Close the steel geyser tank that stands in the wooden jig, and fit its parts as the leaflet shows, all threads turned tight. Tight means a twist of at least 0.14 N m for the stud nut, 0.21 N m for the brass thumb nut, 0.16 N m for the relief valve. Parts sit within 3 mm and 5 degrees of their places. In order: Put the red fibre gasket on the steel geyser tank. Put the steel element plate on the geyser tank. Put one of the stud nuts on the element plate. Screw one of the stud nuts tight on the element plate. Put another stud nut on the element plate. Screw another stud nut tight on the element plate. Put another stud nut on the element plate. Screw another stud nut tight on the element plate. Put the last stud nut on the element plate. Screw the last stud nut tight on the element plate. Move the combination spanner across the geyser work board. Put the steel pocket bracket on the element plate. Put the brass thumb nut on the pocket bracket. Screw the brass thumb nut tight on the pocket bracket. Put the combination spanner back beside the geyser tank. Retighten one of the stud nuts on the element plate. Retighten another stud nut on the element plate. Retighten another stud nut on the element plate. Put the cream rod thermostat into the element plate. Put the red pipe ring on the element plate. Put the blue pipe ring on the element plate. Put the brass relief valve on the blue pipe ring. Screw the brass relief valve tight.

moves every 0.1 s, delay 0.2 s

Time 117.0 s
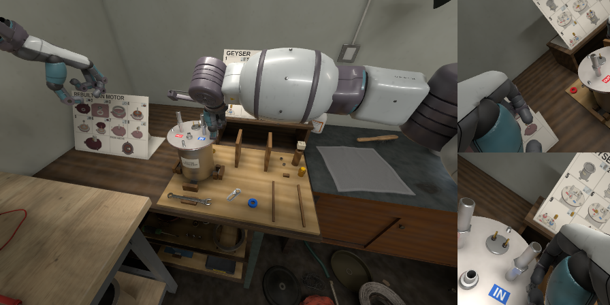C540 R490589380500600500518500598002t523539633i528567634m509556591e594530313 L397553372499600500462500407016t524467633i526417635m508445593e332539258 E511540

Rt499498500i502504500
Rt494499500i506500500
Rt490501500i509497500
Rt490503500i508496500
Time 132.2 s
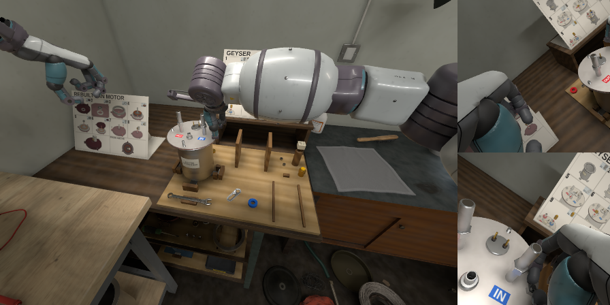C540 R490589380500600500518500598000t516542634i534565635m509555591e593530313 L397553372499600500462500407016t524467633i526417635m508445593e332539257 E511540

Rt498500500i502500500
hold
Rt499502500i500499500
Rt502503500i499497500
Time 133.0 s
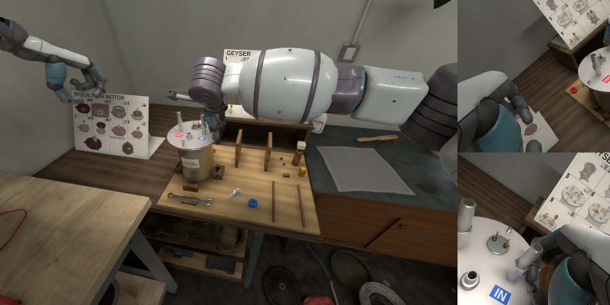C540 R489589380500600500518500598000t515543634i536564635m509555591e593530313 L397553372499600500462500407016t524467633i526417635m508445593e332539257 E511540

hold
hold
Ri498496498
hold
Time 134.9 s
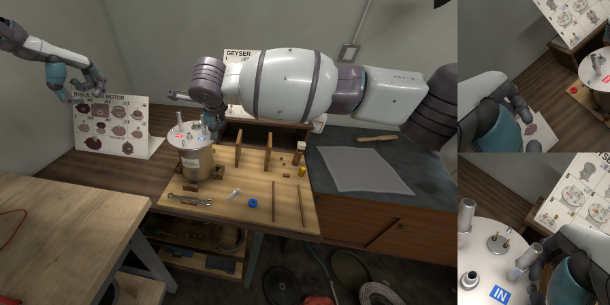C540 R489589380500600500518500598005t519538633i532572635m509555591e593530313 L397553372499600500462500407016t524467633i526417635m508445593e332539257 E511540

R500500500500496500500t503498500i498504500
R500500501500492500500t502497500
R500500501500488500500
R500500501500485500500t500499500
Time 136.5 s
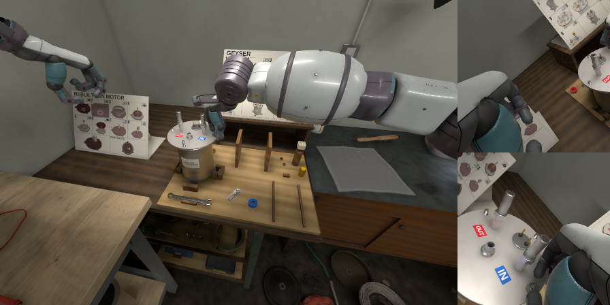C540 R489589381500600501462499593011t524536633i526580636m509554593e605533308 L397553372499600500462500407016t524467633i526417635m508445593e332539257 E511540

R499502498
R499503497
R499504498
R500505499
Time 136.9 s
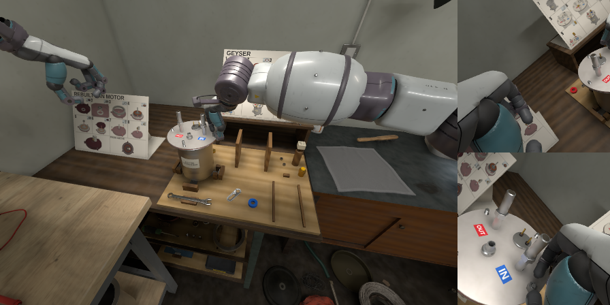C540 R489589380500600501462499593011t524536633i526580636m509554593e605534308 L397553372499600500462500407016t524467633i526417635m508445593e332539257 E511540

R500506499
R500500500
R500499500
hold
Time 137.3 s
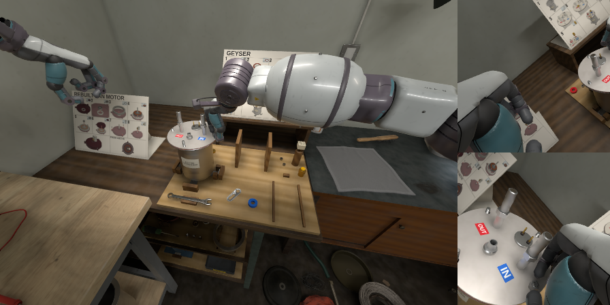C540 R489590380500600501462499593011t524536633i526580635m509554593e605534308 L397553372499600500462500407016t524467633i526417635m508445593e332539258 E511540

hold
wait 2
R499500500499500500500t500503500i500497500
R498499501t500505500i500495500
Ri501495500
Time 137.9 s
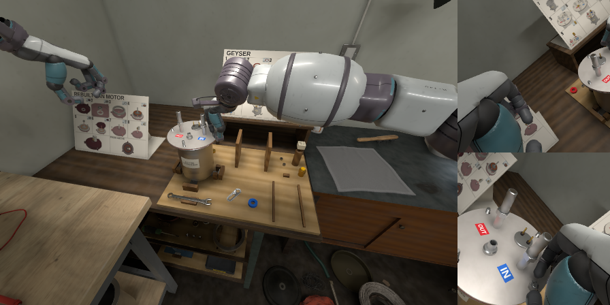C540 R489590380500600501462499593011t524536633i526580635m509554593e605534308 L397553372499600500462500407016t524467633i526417635m508445593e332539257 E511540

Rt500499500i501495500
Rt500498500i501495500
R500500501i500495500
Ri500495500
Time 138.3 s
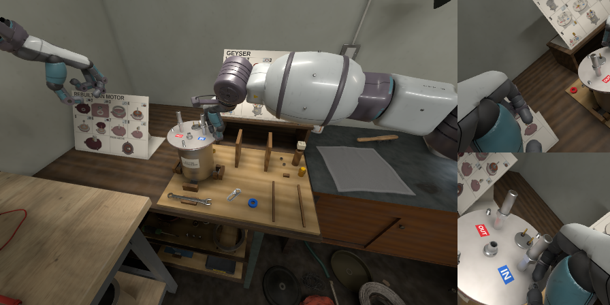C540 R488589380500600500462500593005t524538633i527573636m509554593e604534309 L397553372499600500462500407016t524467633i526417635m508445593e332539257 E511540

Ri500495500
Rt500502499i500499499
Rt501508497i501495496m500500498
Rt501514495i502490494m500499496
Rt502514494i503489493
Rt501509497i501492496m500500496
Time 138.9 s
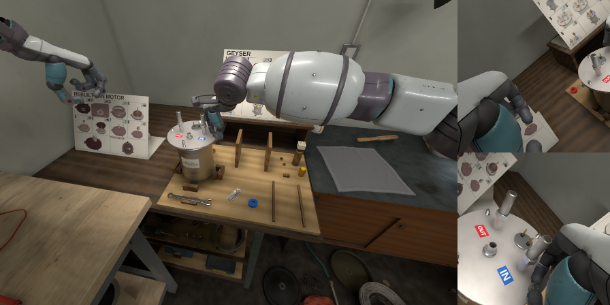C540 R488589381500600500462500593002t524539633i527568635m509554593e604534308 L397553372499600500462500407016t524467633i526417635m508445593e332539257 E511540

Rt501506498i500494497m500500496
Rm500500496
Rt501507497i501493496m500500496
Ri501494496m500500496
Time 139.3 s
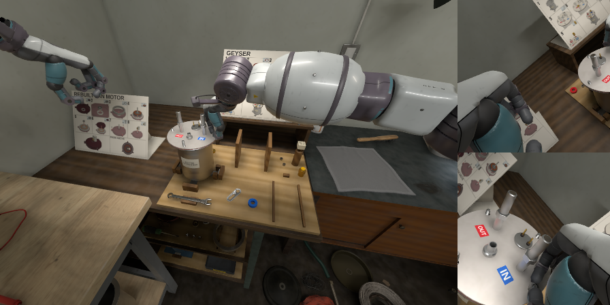C540 R488589381500600500462500593001t524540633i527569635m509554587e604534309 L397553372499600500462500407016t524467633i526417635m508445593e332539257 E511540

Rm500500496
Rm500500496
Ri501494497m500501497
hold
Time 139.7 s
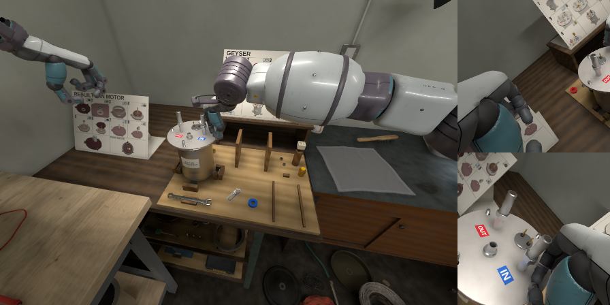C540 R488589381500600500462500593001t524540633i527569635m509554581e604534309 L397553372499600500462500407016t524467633i526417635m508445593e332539257 E511540

hold
R500500500500507499500
R501500500500514500500
R501501500500516500500
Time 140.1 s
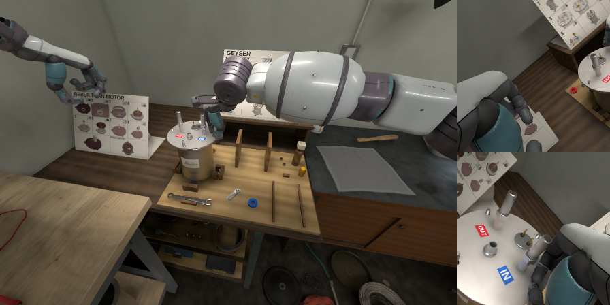C540 R488589380500600500466500594001t524540633i527569635m509555579e603533309 L397553372499600500462500407016t524467633i526417635m508445593e332539257 E511540

R501501500500517500500
R500501500500517499500t502507497i501493496m500501499
R500501500500517499500t503509497i502492496
R500501500500517500500t503511496i502491495
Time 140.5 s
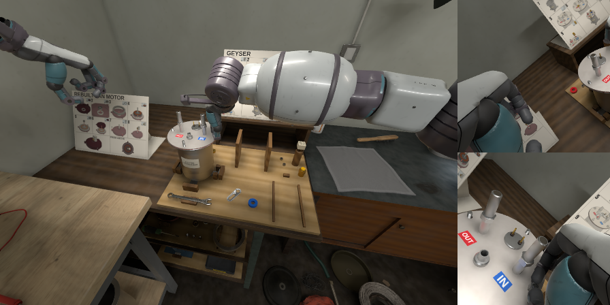C540 R489589380500600500490500599001t523540633i527568635m509555579e600532311 L397553372499600500462500407016t524467633i526417635m508445593e332539258 E511540

R500501499500517500500t503512494i502490494
R500501499500517499500t504514494i502488494
R500501500500516499500t503515493i502487493
R500501500500516500500t504515493
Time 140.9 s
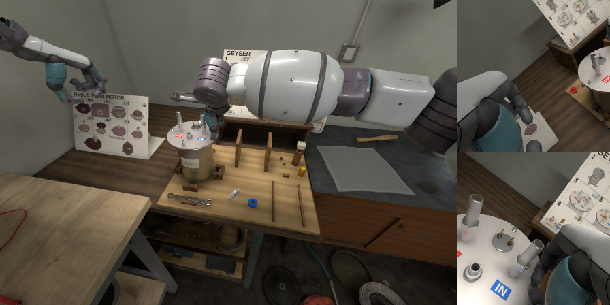C540 R489589380500600500515500599001t523540633i528568635m509556578e594531313 L397553372499600500462500407016t524467633i526417635m508445593e332539257 E511540

R499501499499517500500
R499501499499517499500
R499501499500517499500
R499501499500517499500
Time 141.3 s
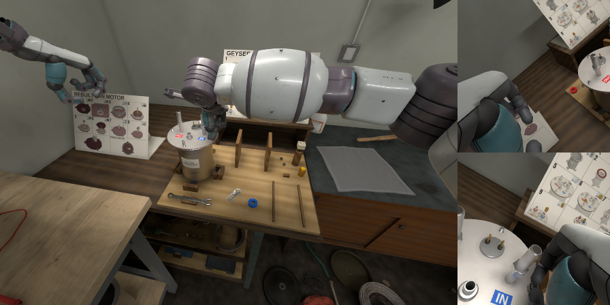C540 R489589380499600500538501592001t522540633i528567635m509556578e588531315 L397553372499600500462500407016t524467633i526417635m508445593e332539257 E511540

R500501500500517500500
R499501500499517500500
R499501500499516500500e483494504
R499501500500510499500
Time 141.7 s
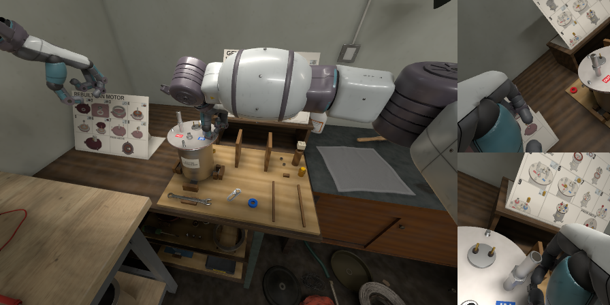C540 R490589379499600500560501580001t522540633i528567635m509556578e582531317 L397553372499600500462500407016t524467633i526417635m508445593e332539258 E511540

hold
hold
R500501501499500500500
hold
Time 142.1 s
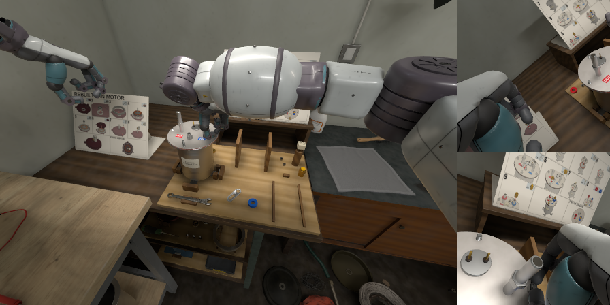C540 R490589379500600500567500575001t522540633i528567635m509556578e579529318 L397553372499600500462500407016t524467633i526417635m508445593e332539258 E511540

R499501500500501500500t505516492i502489493e498495500
R499502500500508500500e489485501
R499502500500514500500e483477501
R499501500499511500500
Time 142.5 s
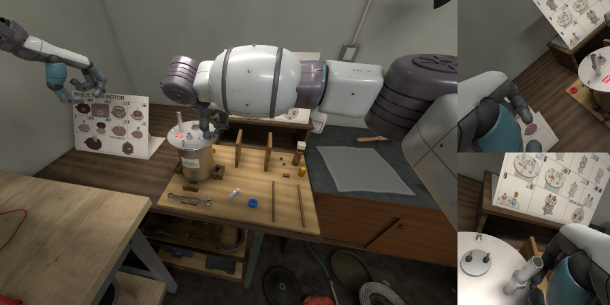C540 R490589379500600500568500573001t522540633i528567635m509556578e578528318 L397553372499600500462500407016t524467633i526417635m508445593e332539257 E511540

R500501501499505500500
R500501501
hold
R500500501
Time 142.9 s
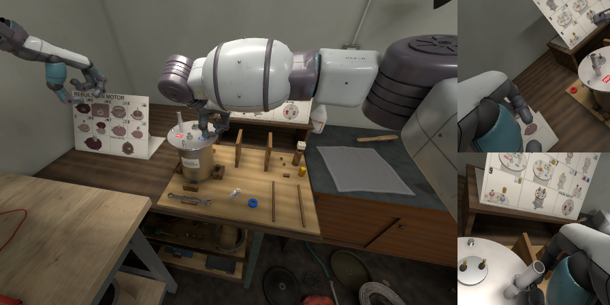C540 R490589379500600500577501564001t522541633i528568635m509556578e574522318 L397553372499600500462500407016t524467633i526417635m508445593e332539258 E511540

hold
Rt506515492
hold
Rt506513494i502490495
R500501501t502506498i501496498e498496500
R499501501t499500500i500501500e498492499
Rt500499500e499494499
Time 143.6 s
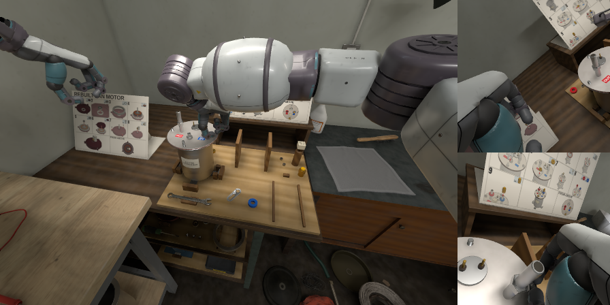C540 R490589379500600500577501564001t523541633i528567635m509556578e574522318 L397553372499600500462500407016t524467633i526417635m508445593e332539258 E511540

Rt500498500i500501500
Rt500498500i500501500
Rt500497500i500503500
Rt500494500i498508500m500499503
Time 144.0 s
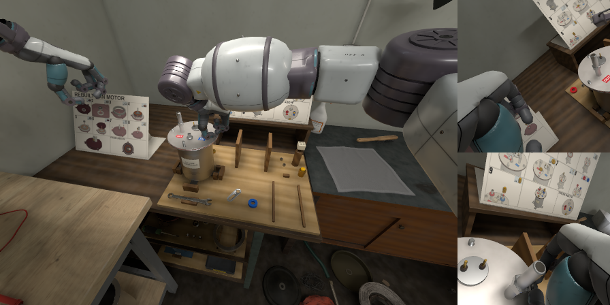C540 R490590379500600499577501564003t522539633i528569635m509556578e574521318 L397553372499600500462500407016t524467633i526417635m508445593e332539257 E511540

Rt501493500i498511500m500499508
Rt502497500i499508500m500498509
Rt502501500m500499509
Rt501503500m500500506e500494499
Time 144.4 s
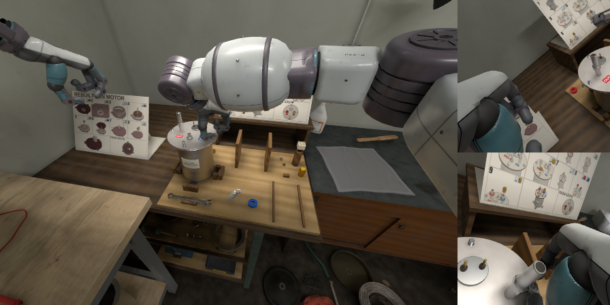C540 R490590379500600499577501564014t523532633i526579635m509554586e574521318 L397553372499600500462500407016t524467633i526417635m508445593e332539257 E511540

Rt500503500m500501504
Re498494500
hold
hold
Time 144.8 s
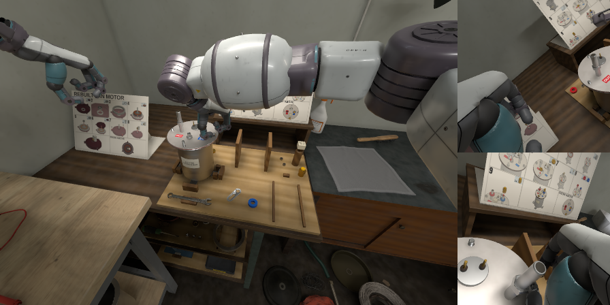C540 R489589379500600499577501564011t524535633i526580635m509554592e573519317 L397553372499600500462500407016t524467633i526417635m508445593e332539257 E511540

Rm500500501
hold
R500500501500497500500
R500500500500492500500
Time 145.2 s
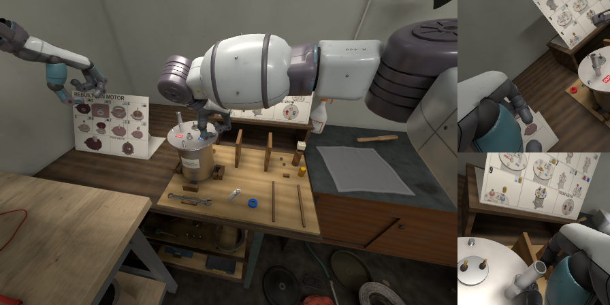C540 R489590379500600499577501564011t524536633i526580635m509554593e573518317 L397553372499600500462500407016t524467633i526417635m508445593e332539257 E511540

R500500500501488500500
R501499500501485500500
R500499501500483500500
R500499501500482500500
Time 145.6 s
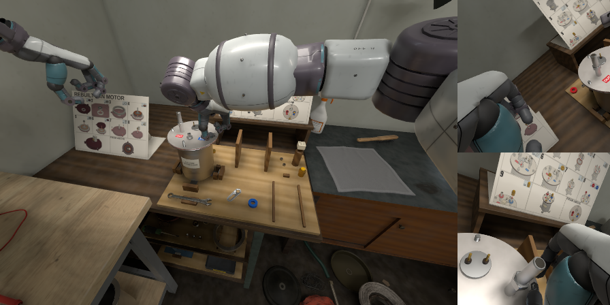C540 R489590379500600500566500575011t524536633i526580635m509554593e577517316 L397553372499600500462500407016t524467633i526417635m508445593e332539257 E511540

R500500501500482501500
R501500501500482501500
R500500501500482501500
R500500500501482500500
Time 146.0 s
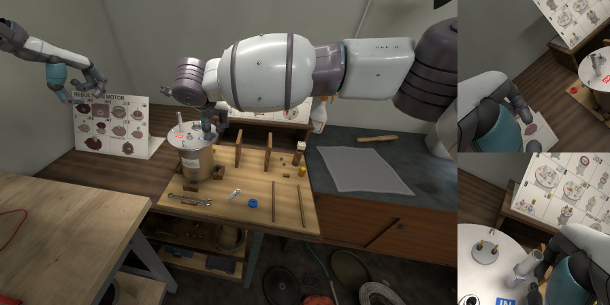C540 R490589380500600500543500590011t524536633i526580635m509554593e584517314 L397553372499600500462500407016t524467633i526417635m508445593e332539257 E511540

R500500500501482500500
R500500501500483501500
R500500501500483501500
R501499501500482501500
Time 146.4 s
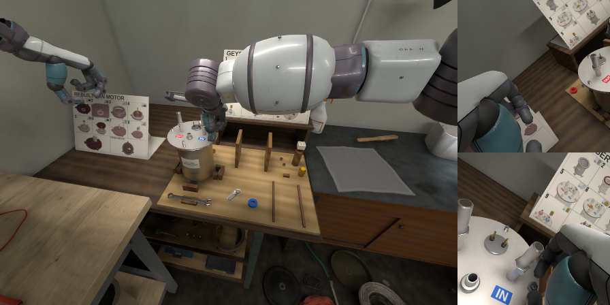C540 R489590380500600500518500598011t524536633i526580635m509554593e591518312 L397553372499600500462500407016t524467633i526417635m508445593e332539257 E511540

R500499501500482500500
R501500501500482500500
R500501500500483501500
R500501501500484501500
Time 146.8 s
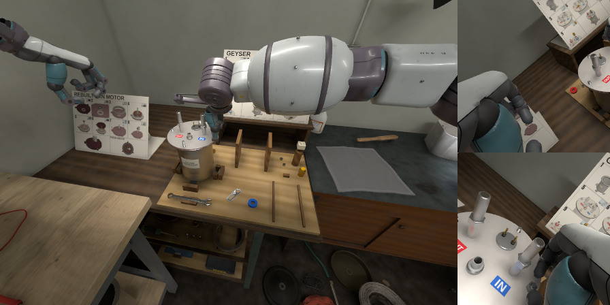C540 R489589380501600500492500600011t524536633i526580635m509554593e598519310 L397553372499600500462500407016t524467633i526417635m508445593e332539257 E511540

R500500501500485501500
R500500501500487500500
R501500500500489500500e506499497
R500500500500491500500
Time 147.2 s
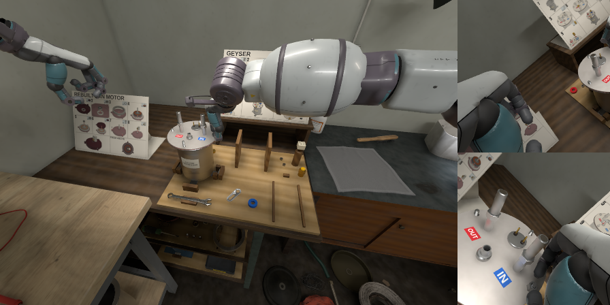C540 R489589381500600501470500596011t524536633i526580635m509554593e602521308 L397553372499600500462500407016t524467633i526417635m508445593e332539257 E511540

R500500500500495501500
hold
hold
hold
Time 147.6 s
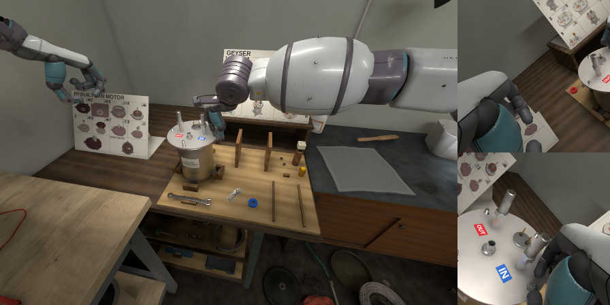C540 R489589380500600501462499593011t524536633i526580635m509554593e604520307 L397552372499600500462500407016t524467633i526417635m508445593e332539257 E511540

hold
R498500501499500499500
R497500502t500504500i500496500
R497500501
Ri500496500
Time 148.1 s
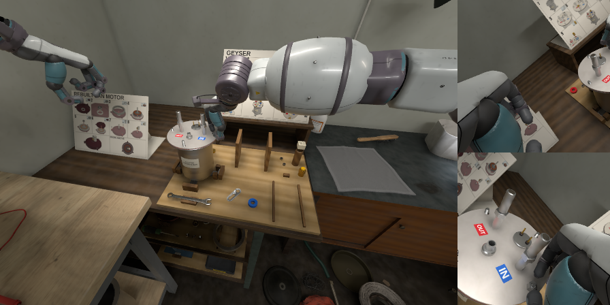C540 R489589381500600500462500593009t524537633i526579635m509554593e603520307 L397552372499600500462500407016t524467633i526417635m508445593e332539257 E511540

Rt501498500i501496500
Ri501496500
Ri500496500
Rt500499500i500496500
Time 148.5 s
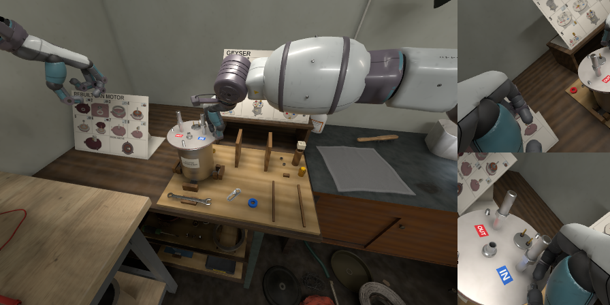C540 R488589381500600500462500593006t524537633i527574635m509554593e603520308 L397552372499600500462500407016t524467633i526417635m508445593e332539257 E511540

Ri500496500
R500500500i501496500
Ri501496500
Rt500503500i500499500
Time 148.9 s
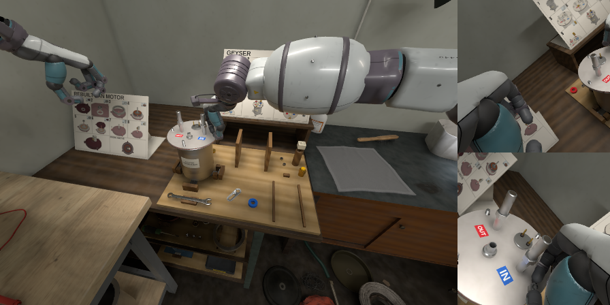C540 R488589381500600500462500593005t524537633i527569635m509554593e603520308 L397552372499600500462500407016t524467633i526417635m508445593e332539257 E511540

Rt500507498i500496497m500500497
Rt501513495i502491494m500499496
Rt501511496m500499496
Rt501511496i502491496m500500496
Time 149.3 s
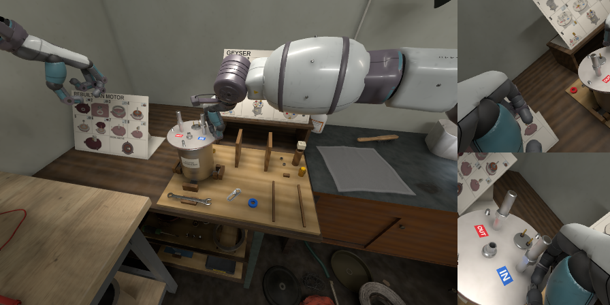C540 R488589381500600500462500593001t524539633i528567634m509554590e603520308 L397552372499600500462500407016t524467633i526417635m508445593e332539257 E511540

Ri501490495m500500496
Rt501511495m500500496
R500501500500503500500t501513495i501488494m500500496
R501501500500510500500
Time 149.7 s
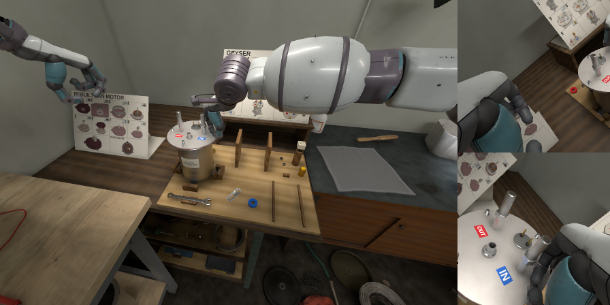C540 R488589381500600500463500593000t524540633i528567635m509554585e603520308 L397552372499600500462500407016t524467633i526417635m508445593e332539257 E511540

R501501500500515500500t503514494i503487493m500501497
R501502500500517500500
R501502500500517500500t504515493i503486492m500501498
R501502500500517500500
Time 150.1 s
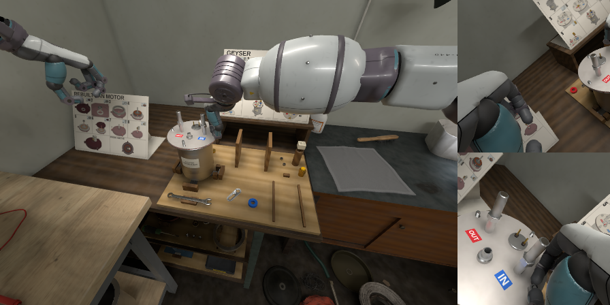C540 R489589381500600500480500598001t523540633i527567636m509555581e600519309 L397553372499600500462500407016t524467633i526417635m508445593e332539257 E511540

R501502500500517499500t504516492i503485491m500501499
R501502499500518499500
R500502499500518499500
R500502499500517500500
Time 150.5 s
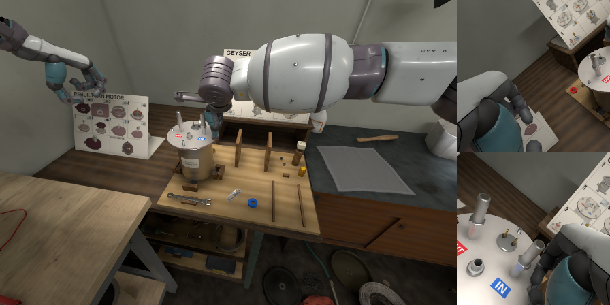C540 R489589380500600500505500600001t523540633i528567636m509556580e595517311 L397552372499600500462500407016t524467633i526417635m508445593e332539258 E511540

R500502499500515500500
R500502500500511500500t504517492m500500499
R499502500500507499500
R500500500500499500500
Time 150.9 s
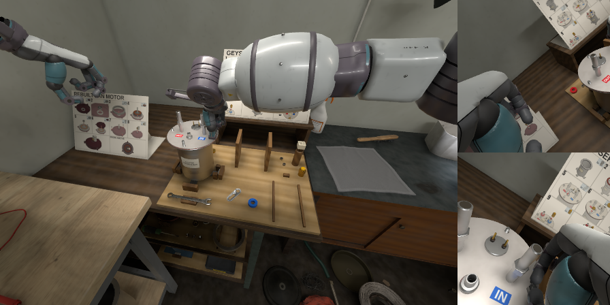C540 R489589380499600500525500597001t523540633i528567636m509556580e590517312 L397552372499600500462500407016t524467633i526417635m508445593e332539258 E511540

hold
hold
hold
hold
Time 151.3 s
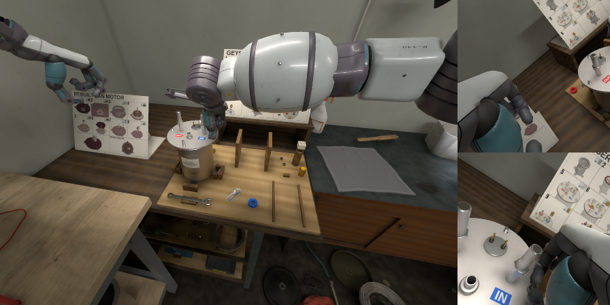C540 R489588380499600500524500597001t523540634i528567636m509556579e590517312 L397552372499600500462500407016t524467633i526417635m508445593e332539257 E511540

R500501500500509500500
R500501500500515500500
R500501500500512500500
hold
hold
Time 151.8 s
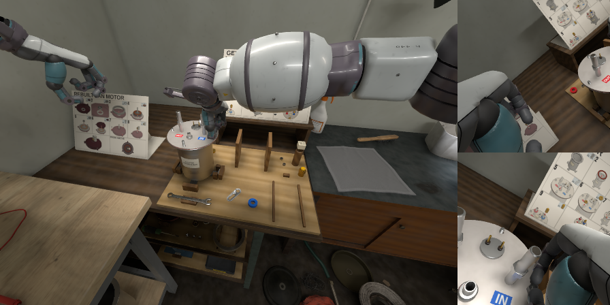C540 R489588380499600500534500594001t522540634i528567636m509556579e587516313 L397552372499600500462500407016t524467633i526417635m508445593e332539258 E511540

R500501500500509500500
R500501500500515500500
R500501500500512499500
Rt507517491
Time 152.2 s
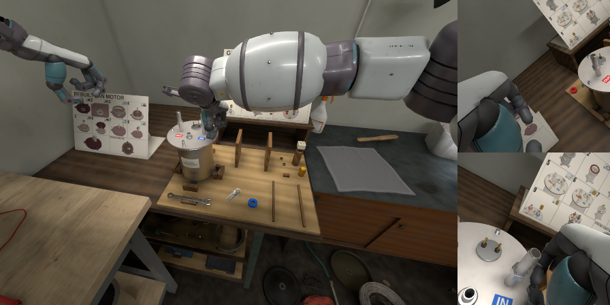C540 R489588380499600500545500589001t522540634i528567636m509556579e584516314 L397552372499600500462500407016t524467633i526417635m508445593e332539258 E511540

hold
hold
R500501500500508500500
R499501500500515500500
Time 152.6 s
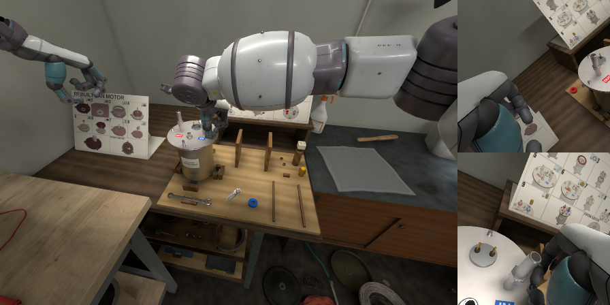C540 R490588380500600500551500586001t522540634i528567636m509556579e583516315 L397552372499600500462500407016t524467633i526417635m508445593e332539258 E511540

R499501501500512500500
R499501501
hold
hold
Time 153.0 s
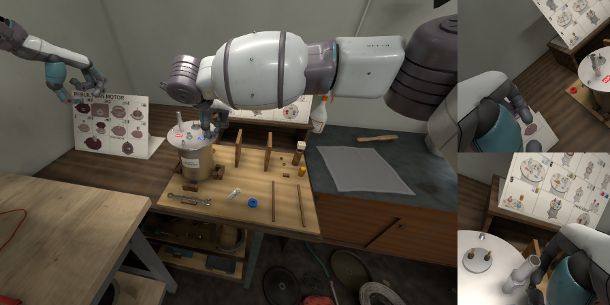C540 R490588379499600500563500578001t522540634i528567636m509556579e579517316 L397552372499600500462500407016t524467633i526417635m508445593e332539258 E511540

R500500500
Rt507518491
hold
hold
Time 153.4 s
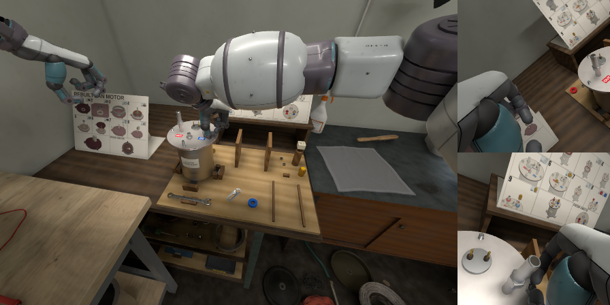C540 R490588379499600500563500578001t522540634i528567636m509556579e579516315 L397552372499600500462500407016t524467633i526417635m508445593e332539257 E511540

R500500500
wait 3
Rt505513494i501490494
R499501501t501504498i500497498
R498501502t500499500i501500500
Ri500501500
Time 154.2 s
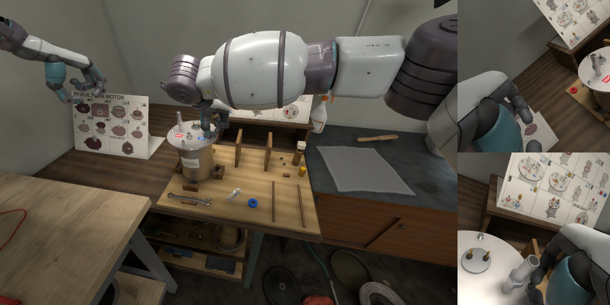C540 R490588379499600500563500578001t523540634i528567636m509556579e579516315 L397552372499600500462500407016t524467633i526417635m508445593e332539257 E511540

Rt500499500i500502500
Rt500498500
Rt500496500i500504500
Rt501493501i499509500m500499505
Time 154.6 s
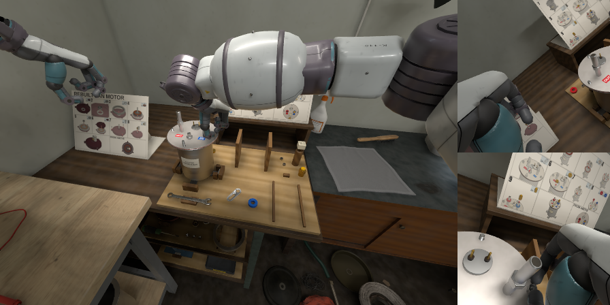C540 R490588379499600500563500578004t522538634i528568635m509556579e579517316 L397553372499600500462500407016t524467633i526417635m508445593e332539257 E511540

Rt501494500i498511500m500498509
Rt501499499m500498509
Rt501502499m499500507
Rt501503500m499501505
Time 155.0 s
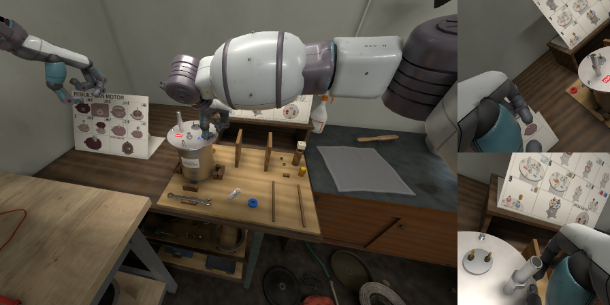C540 R490588380499600500563500578014t523532634i526579635m509554587e579517316 L397552372499600500462500407016t524467633i526417635m508445593e332539257 E511540

Rt501503500
Rt500502500m500500502
hold
hold
R500500500500496500500
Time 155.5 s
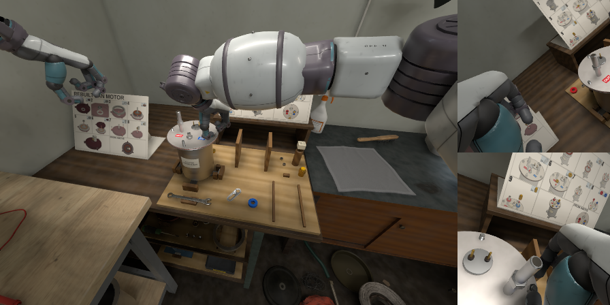C540 R490588379499600500563500578011t524536634i526580636m508554592e579517316 L397552372499600500462500407016t524467633i526417635m508445593e332539257 E511540

R500500500500491500500
R501499501500486500500
R501499501500484500500
R500500500500482500500
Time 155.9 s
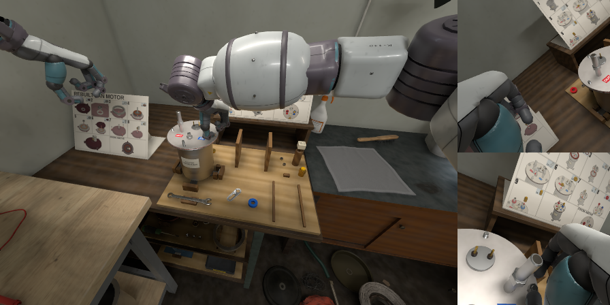C540 R490588380500600500556500583011t524536634i526580636m508554593e580516315 L397553372499600500462500407016t524467633i526417635m508445593e332539257 E511540

R500500501500481500500
R500500501500481500500
R500500501500481501500
R500500500500481501500
